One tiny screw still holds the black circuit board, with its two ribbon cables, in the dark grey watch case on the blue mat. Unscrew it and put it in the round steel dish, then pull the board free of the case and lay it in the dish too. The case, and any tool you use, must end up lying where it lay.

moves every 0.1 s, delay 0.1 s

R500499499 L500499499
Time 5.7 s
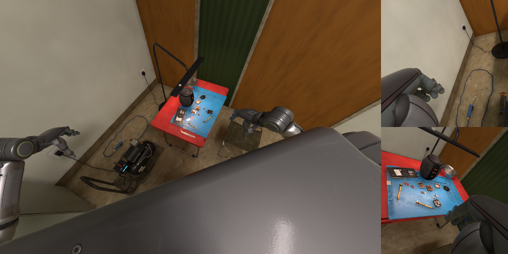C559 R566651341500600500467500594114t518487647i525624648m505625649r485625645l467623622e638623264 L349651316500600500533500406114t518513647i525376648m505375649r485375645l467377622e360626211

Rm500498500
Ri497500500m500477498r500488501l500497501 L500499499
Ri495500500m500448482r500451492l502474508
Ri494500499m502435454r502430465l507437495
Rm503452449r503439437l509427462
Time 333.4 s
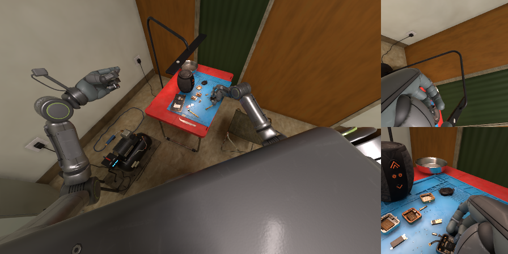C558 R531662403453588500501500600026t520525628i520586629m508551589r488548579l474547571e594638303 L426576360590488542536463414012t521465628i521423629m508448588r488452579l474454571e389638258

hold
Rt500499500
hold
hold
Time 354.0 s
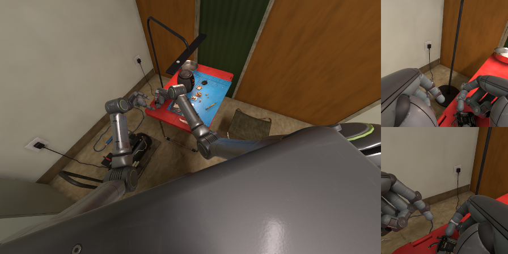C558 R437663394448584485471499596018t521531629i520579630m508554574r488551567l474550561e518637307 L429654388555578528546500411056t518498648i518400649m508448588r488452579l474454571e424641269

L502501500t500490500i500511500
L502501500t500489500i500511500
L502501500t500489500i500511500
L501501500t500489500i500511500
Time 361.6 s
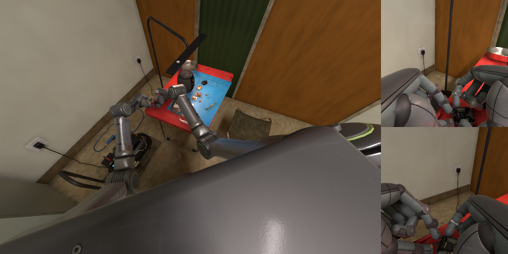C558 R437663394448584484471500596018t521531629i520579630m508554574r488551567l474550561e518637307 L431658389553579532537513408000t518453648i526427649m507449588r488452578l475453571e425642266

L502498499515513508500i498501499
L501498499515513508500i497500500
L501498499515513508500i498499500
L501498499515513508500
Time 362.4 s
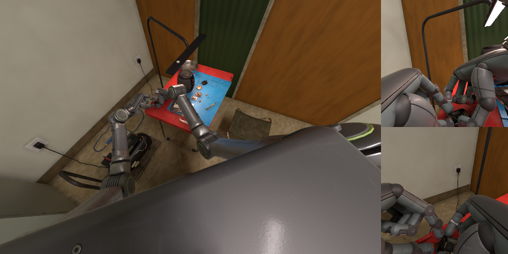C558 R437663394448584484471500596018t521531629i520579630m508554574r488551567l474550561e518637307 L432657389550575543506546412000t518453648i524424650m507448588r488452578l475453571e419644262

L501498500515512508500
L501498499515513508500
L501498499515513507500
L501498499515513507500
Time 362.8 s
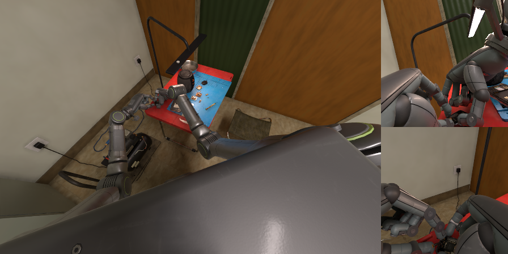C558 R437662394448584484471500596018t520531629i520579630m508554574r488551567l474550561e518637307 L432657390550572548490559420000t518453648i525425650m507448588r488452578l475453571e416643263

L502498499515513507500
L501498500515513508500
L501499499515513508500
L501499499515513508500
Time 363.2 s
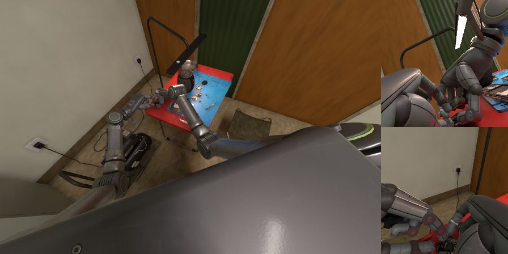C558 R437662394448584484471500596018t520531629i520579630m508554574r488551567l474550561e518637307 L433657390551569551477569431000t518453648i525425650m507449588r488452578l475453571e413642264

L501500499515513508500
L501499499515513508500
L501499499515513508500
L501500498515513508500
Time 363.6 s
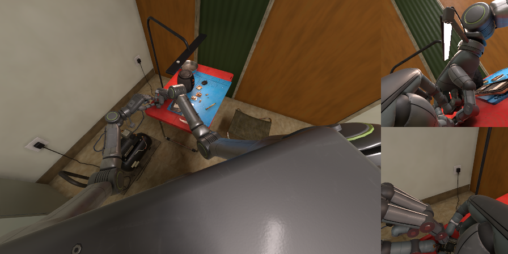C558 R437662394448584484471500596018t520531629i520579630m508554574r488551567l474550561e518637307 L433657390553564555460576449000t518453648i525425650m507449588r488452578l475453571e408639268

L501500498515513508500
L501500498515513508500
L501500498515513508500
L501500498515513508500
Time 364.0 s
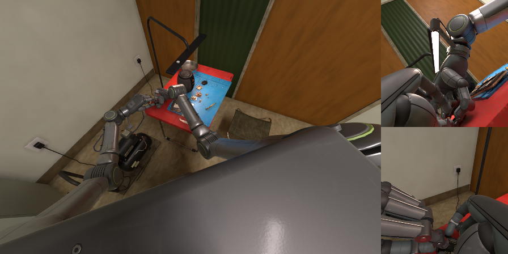C558 R437662394448584484471500596018t520531628i520579630m508554574r488551567l474550561e518637307 L434657389555560558449579466000t518453648i525425650m507449588r488452578l475453571e406636272

L501501498515513508500
L501500498514513507500
L501500498511510506500
hold
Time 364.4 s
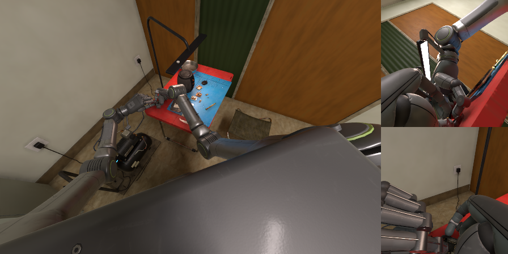C558 R437662394448584484471500596018t520531628i520579630m508554574r488551567l474550561e518637307 L434657389558555560438578489000t518453648i525425650m507449588r488452578l475453571e403630279

L501499499503503502500
hold
L500499500500501500500
hold
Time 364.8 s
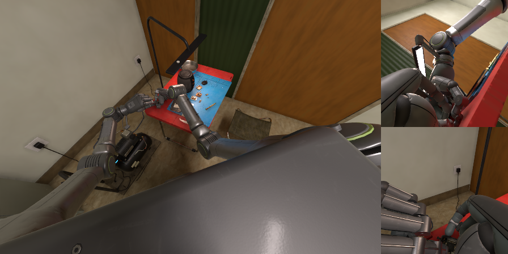C558 R437662394448584484471500596018t520531628i520580630m508554574r488551567l474550561e518637307 L434657389559554560436577494000t517453648i525425650m507449588r488452578l475453571e402629281

hold
hold
Lt500501501i497499500
Lt500498501i493501500
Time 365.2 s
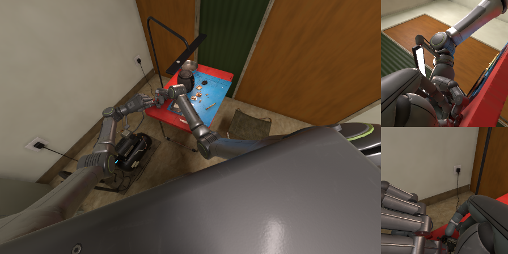C558 R437662394448584484471500596018t520531628i520580630m508554574r488551567l474550561e518637307 L434657389560554559436577494000t517453648i524424650m507449588r488452578l475453571e402629281

Lt501497501i494502500
Lt501497500i497504500
Lt501499500i500506500
Lt500499499i500506500
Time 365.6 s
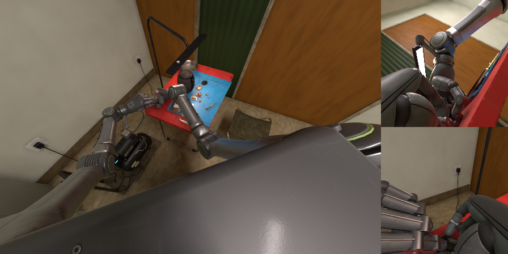C558 R437662394448584484471500596018t520531628i520580630m508554574r488551567l474550561e518637307 L434657389560554559436577494000t517451649i519428650m507448588r488452578l475453571e402629281

Li500506500
Li500507500
Li501507500
Li501504499
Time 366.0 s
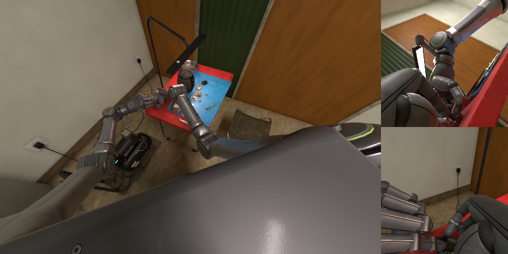C558 R437662394448584484471500596018t520531628i520580630m508554574r488551567l474550561e518637307 L434657389560554559436577494000t517451648i519435650m507448588r488452578l475453571e402629281

Lt501492497i501508496m500500499r500500499l500500499
Lt501490497m500500497r500500497l500500497
Lt502487496i502509497m500500496r500500496
Lt502487496i502510497m500500496l501500497
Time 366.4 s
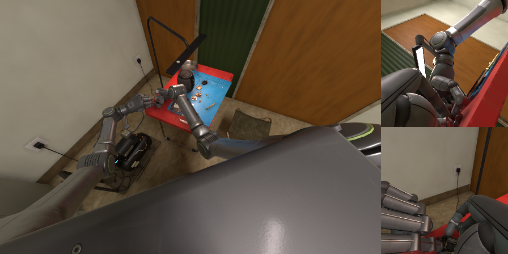C558 R437662394448584484471500596018t519531628i520580630m508554574r488551567l474550561e518637307 L434657389560554559436577494000t517450648i519436649m507448585r488452576l474453568e402629281

Rt502520490i504479490 Lt502487496i502511497m500500497r500499497l501499498
Lt502486495i502513495m500499497l500499498
Lt502485495i502514495r500499498l500499498
Lt502484494i502515494m500500498r500499498
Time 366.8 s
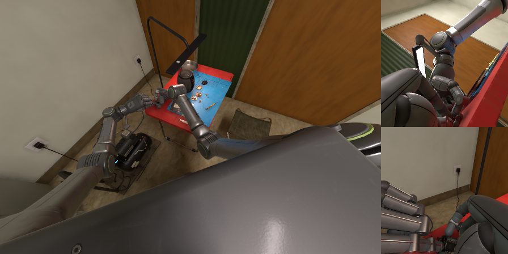C558 R437662394448584484471500596018t519531628i521580630m508554574r488551567l474550561e518637307 L434657389560554559436577494000t517450648i520437649m507448582r488451573l474452566e402629281

Lt503483494i502515494
Lt503482493i503516493m500500499l500500499
Lt503480492i503517493m500500499r500500499
Lt503479492i503518493
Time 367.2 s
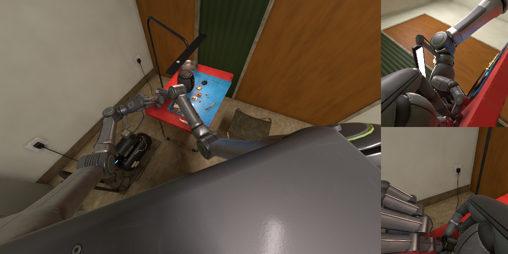C558 R437662394448584484471499596018t519531628i521580630m508554574r488551567l474550561e518637307 L434657389560554559436577494000t517450648i520437649m507448580r488451572l474452565e402629281

Lt503478491m500500499
Li504520492r500499499l501499499
Lt504477490i504521490
Lt504476490i502523490m500500499
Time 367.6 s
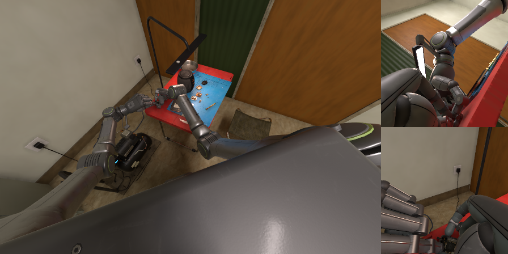C558 R437662394448584485471499596018t519531628i521580630m508554574r488551567l474550561e518637307 L434657389560554559436577494000t516443646i526442648m507448579r488450570l475451564e402628281

Lt505483492i498517491
Rt502520491i503480491 Lt508484493i501517491
Rt501510496i502490496 Lt510483493i502518491m500500499r499500499l500500499
Rt500499500i501500500 Lt511481492i503518490
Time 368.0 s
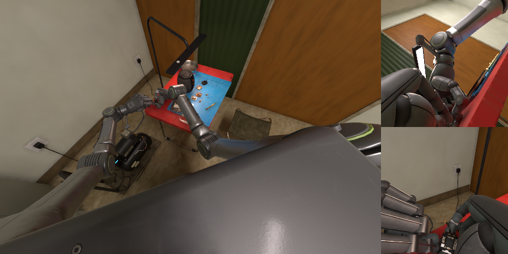C558 R437662394448584485471499596018t520531628i520580630m508554574r488551567l474550561e518637307 L434657389560554559436577494000t509442644i521444647m507448579r488450570l475451563e402629281

R500500499i500501500 Lt511480492i503519490
Lt511480491i503520489m500500499r500499499
R501498499t499498500i499502500 Lt511483493i503516492m500500497r500499497l500499498
R503496499t499498500i499502500 Lt509492497i502508497
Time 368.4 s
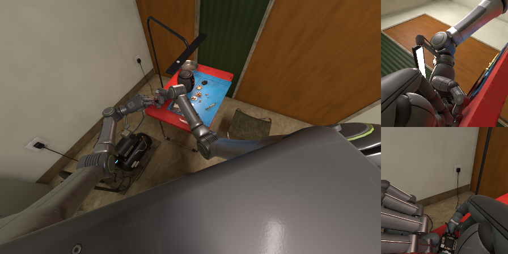C558 R437663394448584484471500596020t520530628i520581630m508554574r488551567l474550561e518637307 L434657389560554559436577494000t509440644i522447646m507447578r488450569l474451562e402629281

R505494498t499497500i500503500 Lt508500500i501499501m500500497r500499497l500499498
R507493499t500499500m500499503r500499502l500499502 Lt507506502i500493503m500499497r500499497l500499498
R507493499m500498508l501497503 Lm500500499r500500501l501500500
R508494500t501501500m500498509r500498507l501496505 Li499494502m500501503r500501503l501501503
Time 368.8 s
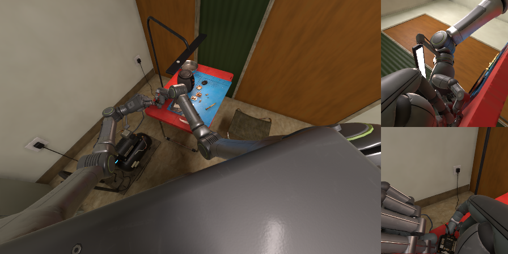C558 R439661393448584484471500596023t519528628i520584630m508553577r488550568l474549562e519638306 L434657389560554559436577494000t510443644i523444647m507446575r488449566l474450560e402629281

R507495500m500499509r500499505l501498506 Lm500501504r500501505l501502504
R506497500m500500506 Lt505504501i500494502m500501504r500501504l501502503
R505498500m500500504r500500502 Li501494503m500500503l501501502
Rr500500502l500500502
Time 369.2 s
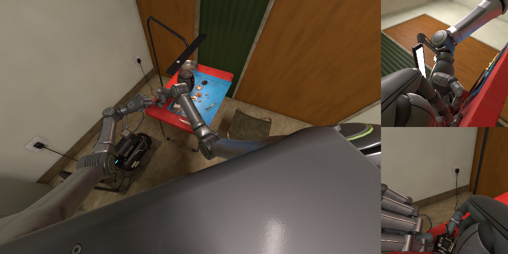C558 R440660393448584484471500596022t520528628i520584630m508552586r488549574l475546568e520638307 L434657389560554559436577494000t510444644i523444647m507448579r488450571l474452564e402629281

Rm500500501r500500502l500500502 Lt504504501r500500501
Rr500500502 Lt504504501i501494502m500500501l500500501
Rr500500502l501500502
hold
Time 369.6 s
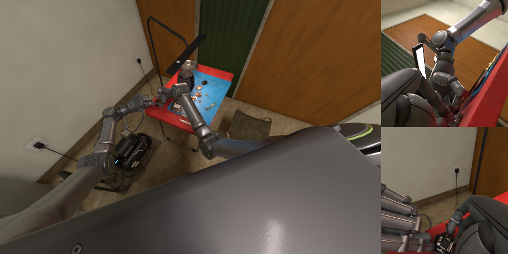C558 R441660393448584484471500596021t520528628i520584630m508552588r489549577l475546570e521638307 L434657389560554559436577494000t511447644i524441649m507448581r488450572l474452565e402629281

Rr500499502
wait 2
L497496497t502505501i500495501m500500501r500501501l501501501
L492493494t502513502i499488502m500501504r500500502l500500502
L486488491t502519502i499482502m500500506r500499504l500500502
R500499499 L483484489t502516501i498479502m500500506r500499504l500500502
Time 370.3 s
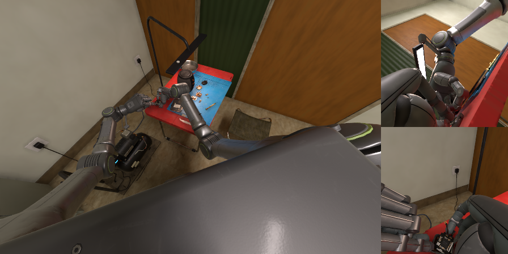C558 R441660393448584484471500596021t520528628i520584630m508552588r489548578l475546571e521638307 L433656388560554559436577494000t513455645i524437650m507448583r488451573l474453567e401629279

L482482489t502509501i498486500m500500504r500500502l500500502
L483482489t502503501i498496499r500501502l500500502
L485484491t502500501
L488487493t501499501i498503499l501500501
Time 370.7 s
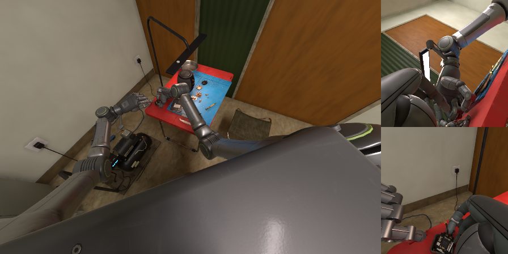C558 R441660393448584484471500596021t520528628i520584630m508552588r489548578l475546571e521638307 L428652385560554559436577494015t515467647i522420651m507448588r488450576l474452569e398630276

L493491495i498502499r500501501
Lt501499500r500501501l501501501
Lt501499500
L500498499i499500500l500501501
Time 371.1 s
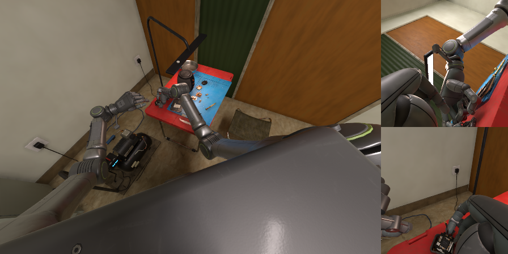C558 R441660393448584484471500596021t520528628i520584630m508552588r489548578l475546571e521638307 L425649383560554559436577494012t516466647i519423650m507448588r488452578l475453570e396631274

hold
Li499500500
hold
hold
hold
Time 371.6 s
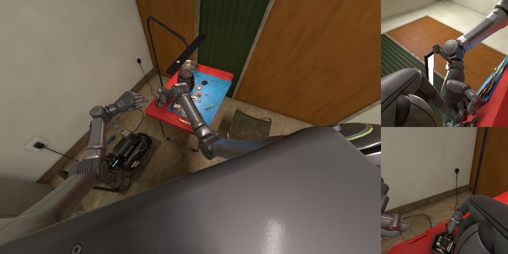C558 R441660393448584484471500596021t520528628i520584630m508552588r489548578l475546571e521638307 L425649383560554559436577494012t517466647i518423650m507448588r488452578l474454571e395631274

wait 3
R501500501t500499500i499501500
R501500502t500497500i499502500 Lt501499501
R501501504
R501501505
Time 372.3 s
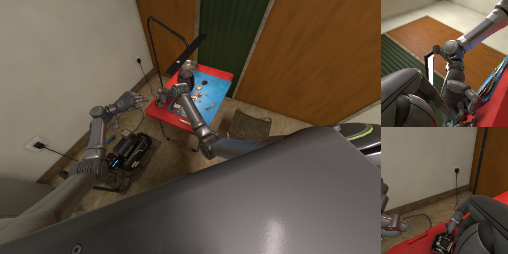C558 R441661394448584484471500596023t520528628i520584630m508552588r489548578l475546571e521638307 L425649383560554559436577494012t517466648i518423650m507448588r488452578l474454571e395631274

R501501506
R501500507500501500500
R501498507
R500498506
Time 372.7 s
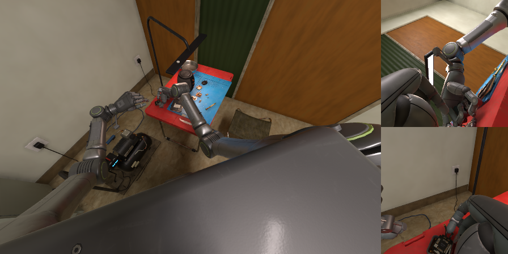C558 R441661395448584484471500596025t520526628i520586630m508552588r489548578l475546571e521637308 L425649383560554559436577494011t518465648i518423650m507448588r488452578l474454571e395631274

R501498505
hold
R501498502
hold
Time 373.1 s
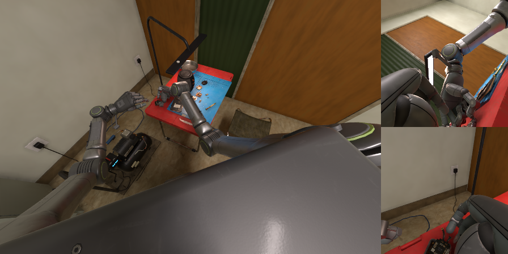C558 R441661397448584485472500596025t520526628i520586630m508552588r489548578l475546571e521637310 L425649383560554559436577494011t518465648i518423650m507448588r488452578l474454571e395631274

hold
R500499500
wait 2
R503492498504496499500 L493490494
R504486496509492498500 L484480489
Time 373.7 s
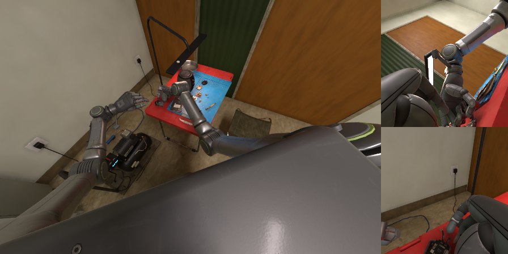C558 R441661398448584485471499596025t520526628i520586630m508552588r489548578l475546571e521636310 L424648383560554559436577494011t518465648i518423650m507448588r488452578l474454571e395631274

R506484493513488496500 L476468485500500502500
R505487491516485495500 L473460484501500505500
R504490490518484494500 L474454486502501511500
R504492489518483494500 L477451489502501516500
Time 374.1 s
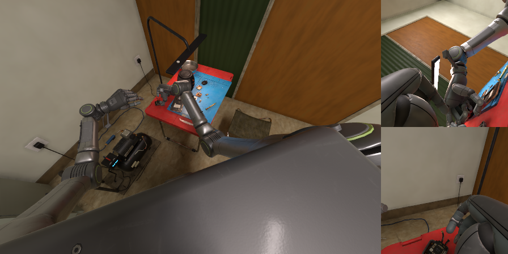C558 R443657396454588491458487590025t520526628i520586630m508552588r489548578l475546571e522638308 L416638379557556560433574495011t518465648i518423650m507448588r488452578l474454571e388631270

R503493489519483493500 L481449494503502521500
R503493489518483493500 L484448497503501524500
R503495490518483493500 L486449499504502525500
R503495492518483493500 L487449500504501526500
